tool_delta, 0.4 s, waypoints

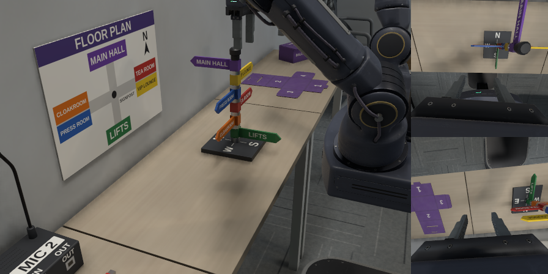R 256 313 1436, 0 100 0, -43 0 -90, 52. L 89 258 1071, 0 100 0, 49 0 87, 63. Base. Camera 1381, -2 44 90, 100 4 0

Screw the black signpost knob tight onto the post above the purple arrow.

done
